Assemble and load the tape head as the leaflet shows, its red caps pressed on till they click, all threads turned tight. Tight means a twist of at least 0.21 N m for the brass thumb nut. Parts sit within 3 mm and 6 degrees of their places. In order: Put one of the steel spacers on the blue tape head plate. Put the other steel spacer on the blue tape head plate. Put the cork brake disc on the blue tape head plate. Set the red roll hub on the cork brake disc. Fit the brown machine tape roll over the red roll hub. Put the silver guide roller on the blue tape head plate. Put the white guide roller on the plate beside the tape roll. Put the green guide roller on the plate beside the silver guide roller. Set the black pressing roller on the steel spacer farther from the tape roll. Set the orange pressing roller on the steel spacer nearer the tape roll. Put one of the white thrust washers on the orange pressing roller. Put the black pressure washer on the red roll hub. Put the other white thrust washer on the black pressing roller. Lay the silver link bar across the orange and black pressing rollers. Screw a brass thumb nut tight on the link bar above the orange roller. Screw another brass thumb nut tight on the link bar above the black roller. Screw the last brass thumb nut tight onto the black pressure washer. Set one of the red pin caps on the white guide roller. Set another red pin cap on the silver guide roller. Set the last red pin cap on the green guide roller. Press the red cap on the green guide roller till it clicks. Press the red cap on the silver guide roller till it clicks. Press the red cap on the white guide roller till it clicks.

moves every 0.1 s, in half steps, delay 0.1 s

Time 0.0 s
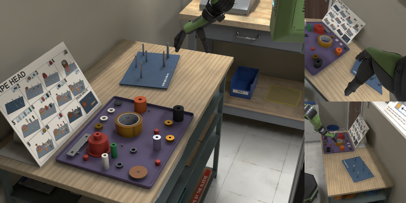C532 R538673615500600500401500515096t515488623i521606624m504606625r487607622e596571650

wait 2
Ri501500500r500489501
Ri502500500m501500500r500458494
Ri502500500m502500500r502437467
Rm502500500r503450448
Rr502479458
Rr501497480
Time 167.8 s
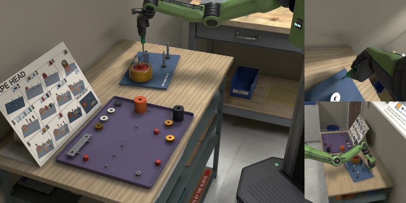C532 R486700718498600501473498596013t515531624i524559626m506560626r490543556e568666691

R502502499502502506500
hold
hold
hold
R500502500
R500506500
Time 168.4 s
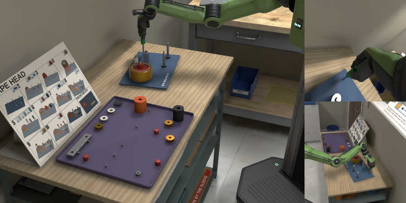C532 R486700718496600502474497596013t515531624i524559626m506560626r490543556e569667692

R500510500
R500512500
R500510500
R502506499
R502504499
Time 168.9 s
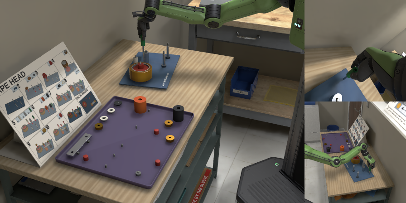C532 R486703718496600502473497596013t515531624i524559626m506560626r490543556e569668692

hold
hold
hold
R500506500500498500500
R500516500
R499530498
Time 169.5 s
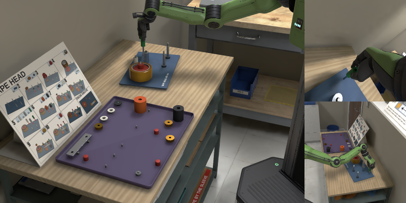C532 R486705718496600502473497596013t515531624i524559626m506560626r490543556e569669691

R500540500500498500500t504518494i498488496
R502544499500496500500
R502540499500496500500
R500530500
R500520500500498500500
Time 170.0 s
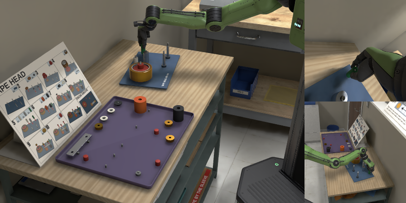C532 R486715718496600502470497595013t515531624i525559626m506560626r490543556e571672690

R499510498
hold
R500500500
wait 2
R500500500t502509498i499494498m500496499
Rt501500500i500499500m500499500
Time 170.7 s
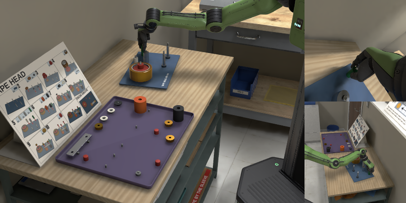C532 R486717718496600502470497595014t516531624i525559626m506560626r490543556e571673690

Rt500499500i500502500m500502500
R500496500t500498500i499503500m500503500
R500488500t500497500i499504500m500504500
R499476498499502498500t500493499i499510499m500508499r500499502
R499460498499502496500r500499505
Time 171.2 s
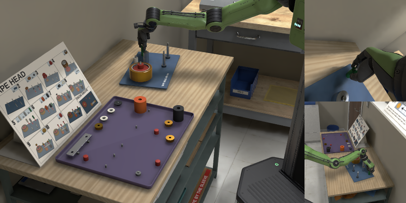C532 R486714718496600502470497595024t516526625i524565626m507565626r490543556e570672690

R500448500499502496500t500497500i500505499r500499506
R500448500499502496500r500499506
R500456500499502496500r500499505
R500468500499500496500r500499504
R500480500
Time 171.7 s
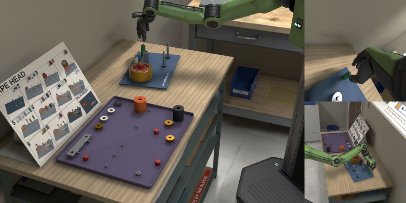C532 R486702718500600500471500596032t516523625i524570625m507570625r490541565e567667690

hold
R500498500
hold
hold
R504498488t499492500i499508500m500509500
R507498476t499491500i499509500m500510500
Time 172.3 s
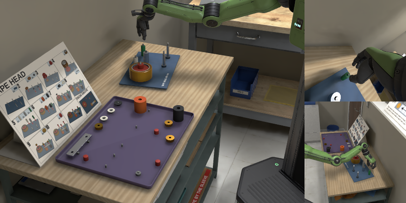C532 R486701717500600500471500596036t515522625i524572626m507572625r490540566e567667690

R512498459t500492500
R515498445500498500500i500503500
R520498425500492500500
R524498409500484500500
R528498396499476498500
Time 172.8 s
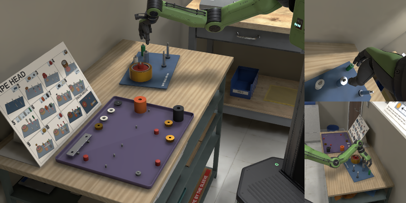C532 R492701698500600501463499593051t515514625i523579626m507580625r490540566e571674688

R529498394499470498500
R527500401500466500500
R523500407500462500500
R521500412499462498500
R519500417499462498500
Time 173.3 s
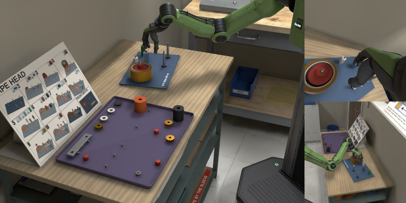C532 R499700673500600501435499576051t515514625i523579626m507580625r490540566e576684682

R518500422499464498500
R518500422500464500500
R518500422498462501500
R519500424500462500500
R520500425499464498500
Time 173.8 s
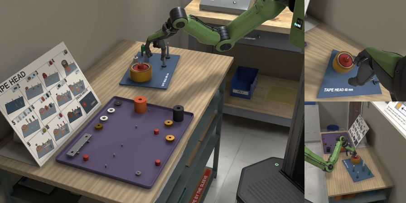C532 R503700654500600500414499552051t515514625i523579626m507580625r490540566e579691674

R519500424499464498500
R519500424498464501500
R521500423498462501500
R520500421500462500500
R520500421500462500500
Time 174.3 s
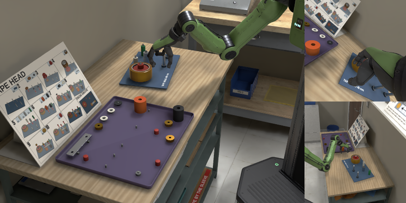C532 R509700632500600500401500516051t515514625i523579626m507580625r490540566e582696662

R520500421500464500500
R521500418500464500500
R522502416500464500500
R524502415500462500500
R522504416500464500500
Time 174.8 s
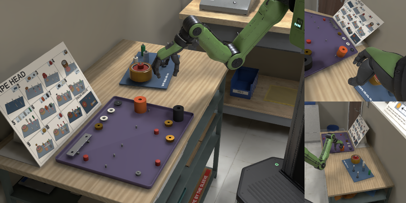C532 R514701613500600500401500484051t515514625i523579626m507580625r490540566e586699647

R524504413500464500500
R524506413500464500500
R525508411500464500500
R525510412500464500500
R523512418500468500500
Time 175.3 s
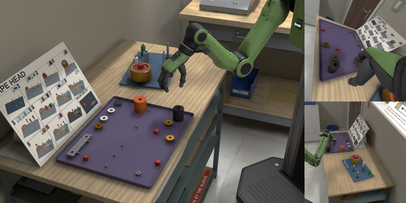C532 R521703587500600501414500449051t515514625i523579626m507580625r490540566e591699630

R518514432500474500500
R514516449498482501500
R509516473498490501500
R504516490
R501510497
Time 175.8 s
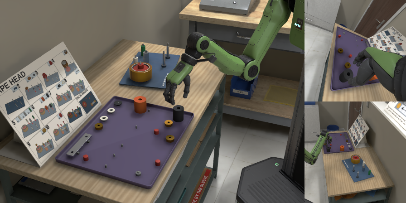C532 R523707578499600500421500439051t515514625i523579626m507580625r490540566e595698623

R500506500
hold
hold
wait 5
R500510500
R500524500
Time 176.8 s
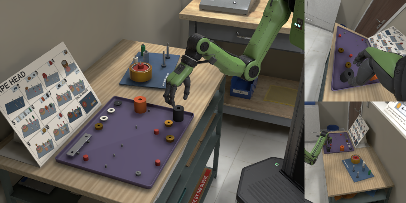C532 R523708578499600500420499440051t515514625i523579626m507580625r490540566e595699623

R500538500501502497500
R500544500
R500538500
R500526500
R500514500
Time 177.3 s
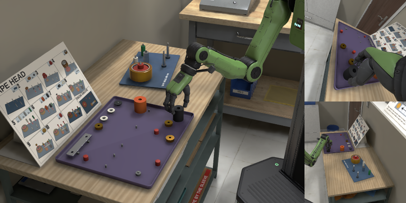C532 R523718578501600500420501440051t515514625i523579626m507580625r490540566e598701625

R500508500
hold
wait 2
Rt500506500i500495500m500495500
hold
Rt500506500i500495500m500495500
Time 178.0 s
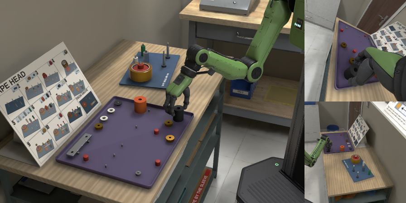C532 R523719578501600500420501440043t515518625i523576626m507576625r490540566e599702625

Rt500505500i500494500m500495500
Rt500504500i500494500m500495500
Rt500500499i500499500m500498500
Rt500509498i500496499m500497499r500500499
Rt501518496i499492498m500494498r500500497
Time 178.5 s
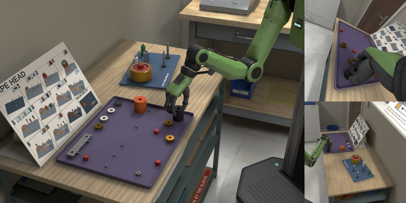C532 R523719578500600500420501440038t515519624i524572626m507572625r490540566e599702625

Rt502524494i499489497m499490497
Rr500500497
Rt502523494i499488497m500489496r500500497
hold
Ri498488497r500500497
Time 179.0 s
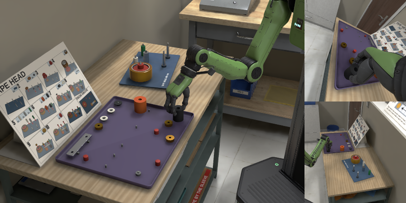C532 R523719578501600500420501440034t515522624i524571625m506571625r490540561e599702625

hold
Rm499490497r500501497
R500494500
R500484500
R500468500r500501499
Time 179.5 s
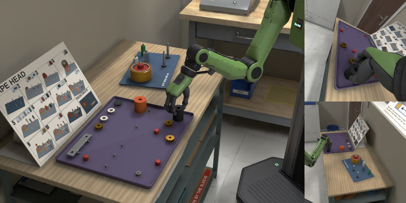C532 R523718578501600500420501440034t515522624i524571625m506571625r490541557e598701625

R500452500
R497436514500504500500
R490426534500512500500r500501499
R484430556500522500500
R478440575500530500500
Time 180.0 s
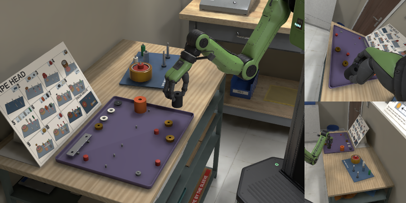C532 R521701585500600500415500448034t515522624i524571625m506571625r490543556e591698626

R476456585500534500500
R476466585500536500500
R475476583502536499500
R475482583502538499500
R477488582500538500500
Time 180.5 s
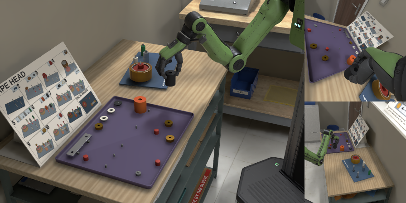C532 R515693607501600500402501479034t515522624i524571625m506571625r490543556e582696641

R478492580500536500500
R478496580502536499500
R477498578502536499500
R477500578500536500500
R477500578500536500500
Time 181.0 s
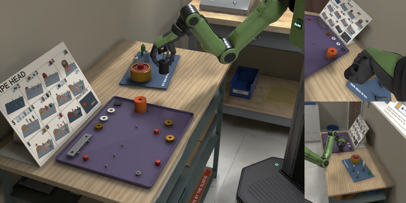C532 R509692628501600500401501513034t515522624i524571625m506571625r490543556e578693656

R479500577500536500500
R479500577500536500500
R479500577500536500500
R479500577500536500500
R480500575501536502500
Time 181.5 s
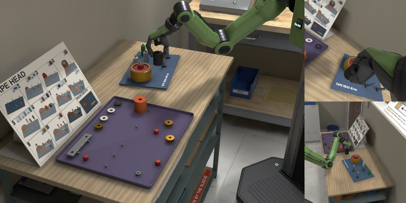C532 R502692651501600500413501549034t515522624i524571625m506571625r490543556e575688669

R479502573500534500500
R484502562502530499500
R488502550500522500500
R492502533501514502500
R495502521500510500500
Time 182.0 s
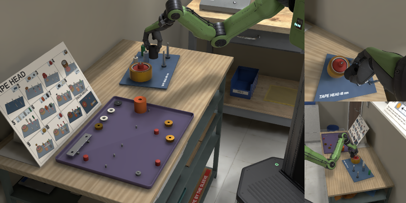C532 R499693664500600500425500566034t515522624i524571625m506571625r490543556e573684677

R498502512
R500500504
R501500502501500502500
hold
R502498499
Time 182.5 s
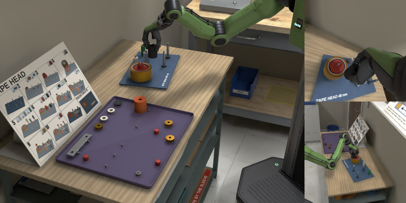C532 R499693665500600500426500568034t515522624i524571625m506571625r490543556e573684678

B500500495
B500500482
B500500464
R501500504 B500500449
B500500440
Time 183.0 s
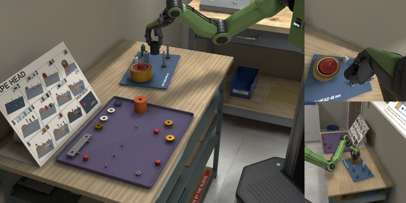C532 R505693685500600500435500576034t515522624i524571625m506571625r490543556e579684686

R501498502 B500500437
B500500443
B500500456
B500500473
R499500496 B500500490
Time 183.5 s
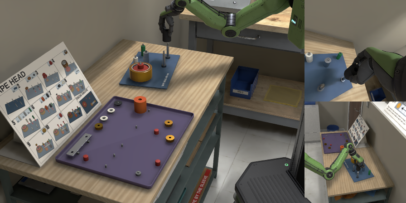C532 R517693711500600500448500585034t515522624i524571625m506571625r490543556e592684702

hold
hold
hold
hold
R502504499
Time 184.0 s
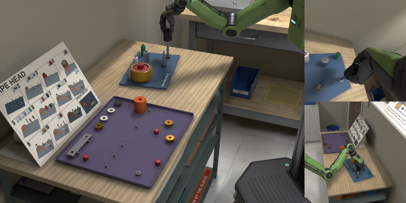C532 R517693710500600500448500585034t515522624i524571625m506571625r490543556e592684702

R502508499
R500508500
R500506500
hold
hold
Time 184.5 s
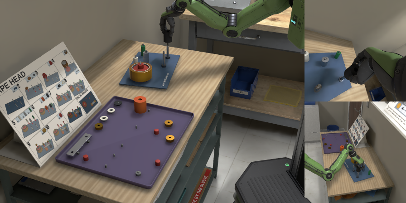C532 R517695710500600500448500585034t515522624i524571625m506571625r490543556e593684702

R499500498
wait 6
R502502499
R502504499502498499500
R500508500
R500510500
R500510500
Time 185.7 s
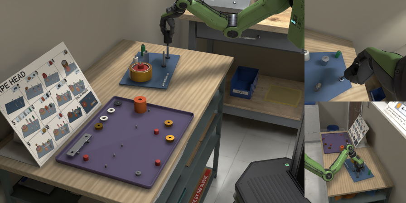C532 R517696710500600500447500585034t515522624i524571625m506571625r490543556e594685702

R500510500500500500500
R501510497i498487497m501489497
R501510497
R500510500
R500512500500498500500
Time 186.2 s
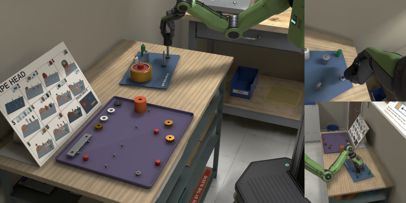C532 R517699710500600500447500585034t515522624i524571625m507571625r490543556e595686702

R500510500
R500508500
R500506500
hold
hold
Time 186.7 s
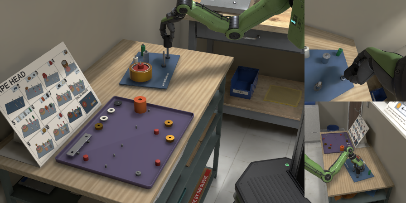C532 R517702710500600500446500584034t515522624i524571625m507571625r490543556e596687701

hold
R501506497
R502516499
R500530500500498500500
R500538500500496500500
R499542498500496500500
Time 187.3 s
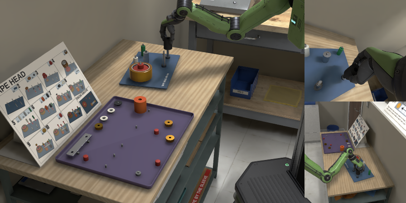C532 R517706710500600500445500584034t515522624i524571625m507571625r490543556e598689701

R500538500500496500500
R502528499500496500500
R500516500
R500510500
hold
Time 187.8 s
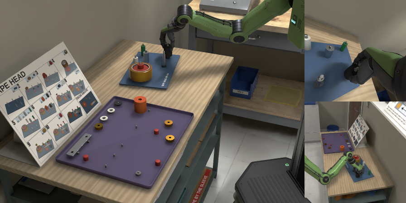C532 R517714710500600500443500582034t515522624i524571625m507571625r490543556e601691701

hold
hold
R500500500t502512498i499494499m500495498
Rt501500500i500499500m500499500
Rt500499500i500501500m500501500
R501496497t499498500i500503500m500503500
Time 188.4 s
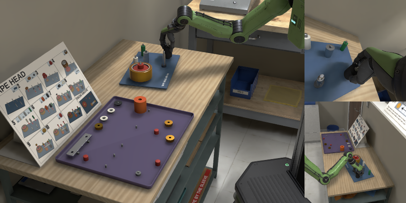C532 R517715710500600500443500582037t516520625i524572625m507572625r490543556e601691701

R501488497t499497500i500504500m500504500
R500476500500502500500t500493500i500508500m500508500r500499502
R500460500500504500500t500491500i500509500m500509500r500498506
R499448496i500507500r500497507
R495450483500494500500r500498506
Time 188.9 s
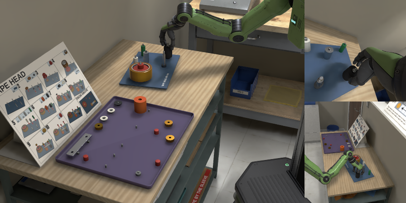C532 R517708710500600500444500583055t515512625i524582625m507582625r490541560e598689701

R490462465500484500500r500500504
R487478445500474500500r500500503
R482490434500466500500
R480496428500464500500r500500501
R479496426500464500500
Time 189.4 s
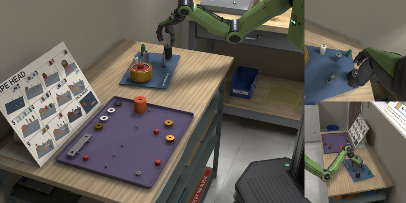C532 R514701698500600500428500570059t515510624i524583625m507583625r490540566e594690694

R480498424500464500500
R479498420500462500500
R478498418500462500500
R478500416498464501500
R476500413498464501500
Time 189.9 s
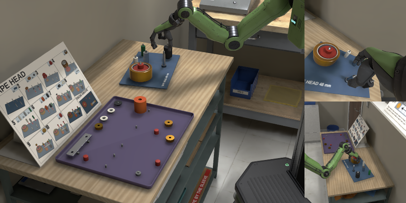C532 R508701677500600501409500541059t515510624i524583625m507583625r490540566e590693680

R477500410500464500500
R476500408500464500500
R475498404498464501500
R475500400498464501500
R474500396500464500500
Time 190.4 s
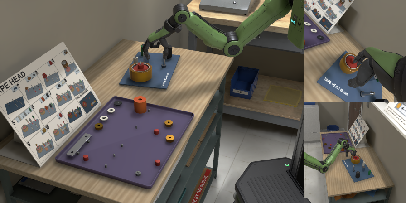C532 R501700653500600500400500508059t515510624i524583625m507583625r490540566e585691662

R472500393500464500500
R472502393500466500500
R472504393498468501500
R472504393499470503500
R473506394499472503500
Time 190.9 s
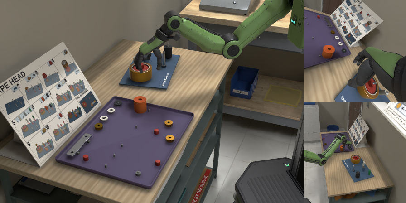C532 R493701622500600500404500473059t515510625i524583625m507583625r490540566e580683645

R474508396500474500500
R477510404500478500500
R479512416498482501500
R485516435499488503500
R490516454498492501500
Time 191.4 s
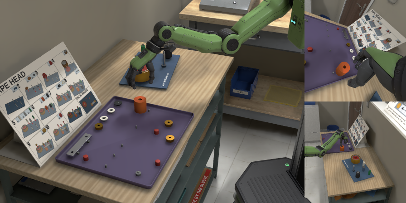C532 R487704599500600500410500456059t515510625i524583625m507584625r490540566e575671634

R495516476
R497512493
R500510500
R500506500
R500502500500500500500
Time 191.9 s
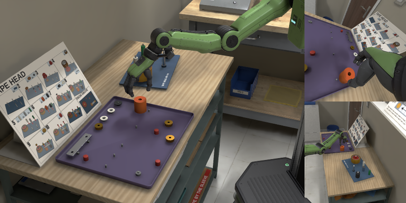C532 R486707595500600500411500454059t515510625i524583625m507584625r490540566e574669632

hold
hold
hold
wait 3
R500510500
R500518500
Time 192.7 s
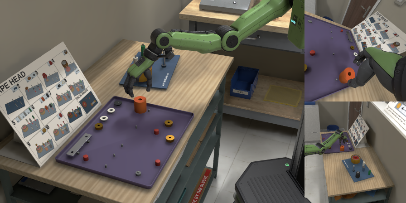C532 R486708595500600500411500454059t515510624i524583625m507584625r490540566e574670633

R500528500
R500534500
R500536500
R500532500500502500500
R500522500
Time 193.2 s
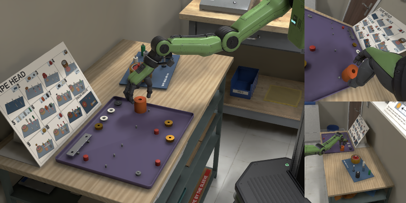C532 R486717595500600500411500455059t515510625i524583625m507584625r490540566e575671633

R500516500
R500508500
R500504500
hold
hold
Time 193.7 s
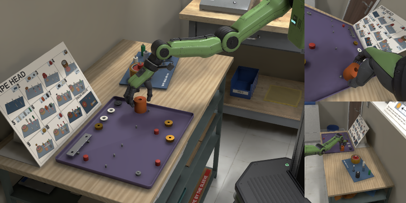C532 R486719595500600500411500455059t515510624i524583625m507584625r490540566e575671633

hold
Rt500505500i500495500m500495500
hold
Rt500505500i500495500m500495500
Rt500504500i500495500m500495500
Rt500504500i500495500m500495500
Rt500504500i500495500m500495500
